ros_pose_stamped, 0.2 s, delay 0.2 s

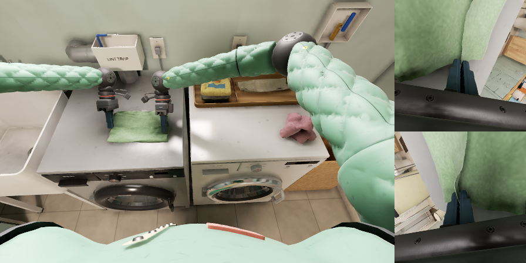R 612 155 23, -67 0 -74, 74 0 -67, 2. L 631 400 24, -67 0 -74, -74 -1 67, 3. Base. Head 0 56. Camera 138 6 723, 55 0 -83, 0 -100 0
right_pose: {position: {x: 0.6122, y: 0.1550, z: 0.0228}, orientation: {x: -0.658, y: -0.661, z: 0.255, w: 0.255}}
right_gripper: {position: 0.0019}
left_pose: {position: {x: 0.6312, y: 0.4003, z: 0.0236}, orientation: {x: 0.663, y: -0.657, z: -0.254, w: 0.253}}
left_gripper: {position: 0.0031}
base: {forward: 0.0000, left: 0.0000, turn_left: 0.000}
head: {pan: 0.001, tilt: 0.977}

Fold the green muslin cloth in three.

right_pose: {position: {x: 0.6124, y: 0.1550, z: 0.0242}, orientation: {x: -0.658, y: -0.660, z: 0.256, w: 0.256}}
right_gripper: {position: 0.0158}
left_pose: {position: {x: 0.6309, y: 0.4002, z: 0.0252}, orientation: {x: 0.663, y: -0.657, z: -0.255, w: 0.253}}
left_gripper: {position: 0.0158}
base: {forward: 0.0001, left: 0.0000, turn_left: 0.000}
